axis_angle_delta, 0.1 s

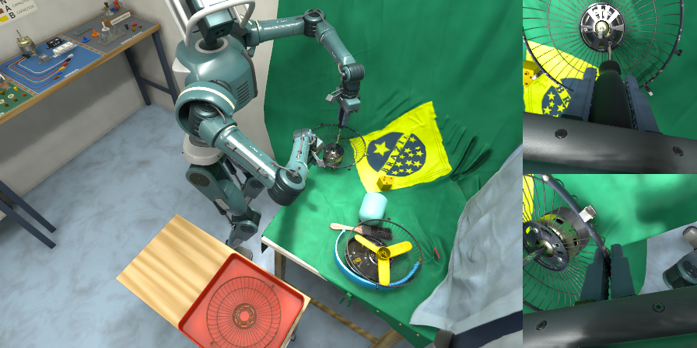R 396 -40 847, 27 29 -92, -62 -67 -40, 5. L 488 75 980, -1 -1 -100, -41 91 -1, 29. Base. Camera 328 -888 1820, -11 61 -78, 99 14 -4

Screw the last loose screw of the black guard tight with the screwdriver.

right position: 0.0 0.0 0.1; rotation: 0.59 -0.76 0.28 0.7; gripper: 0.0
left position: 0.0 0.0 0.1; rotation: 0.00 0.01 1.00 29.5; gripper: 0.0
base: 0.0 0.0 0.0
